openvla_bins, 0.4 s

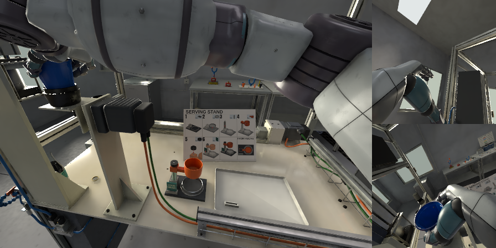R -347 -147 418, -76 32 56, 43 -40 81, 73, tips 22 7 153, 30 101 155, 6 99 154. L -583 -227 73, -10 -21 97, 67 70 22, 119, tips 21 14 152, 30 -130 154, 6 -130 154. Base. Head 10 27. Camera 600, 0 -89 -46

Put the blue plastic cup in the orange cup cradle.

135 95 113 128 127 127 123 128 128 128 128 128 128 128 128 128 128 128 128 128 128 128 255 128 128 128 128 128 128 128 128 128 128 128 128 128 128
